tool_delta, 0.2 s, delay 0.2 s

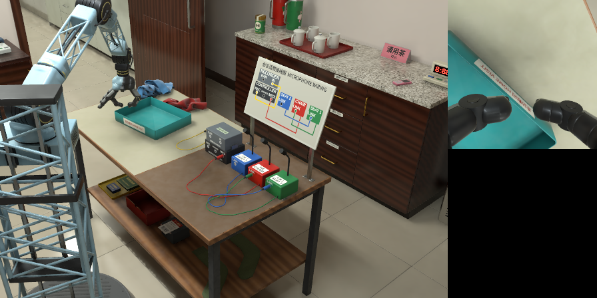R -508 1107 2328, -3 100 1, -100 -3 -5, 21, tips 0 -23 158, 30 125 157, 0 21 160, -30 124 157. Base. Camera 1280, 0 51 86, 100 0 0

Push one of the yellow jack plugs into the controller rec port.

R500500500500500500499t500499500i500500500m500501500r500499501 B559495397
